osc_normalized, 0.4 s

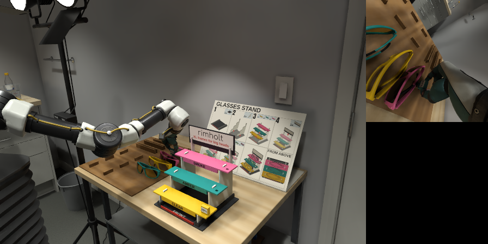R 494 -598 60, 30 -17 -94, 50 87 0, 10, tips 15 29 124, 15 65 125, 7 44 65, -10 40 58, -21 40 53. Base. Camera -637 -923 582, 92 22 -31, 21 -98 -5

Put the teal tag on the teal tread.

[-0.048, 0.113, 0.455, 0.047, 0.012, 0.092, 1.00, -0.001, -0.004, 0.006, 0.000, 0.000, 0.000, 0.001, 0.007, -0.016, 0.001, 0.006, -0.009, -0.002, 0.007, -0.008, 0.000, 0.000, 0.000]
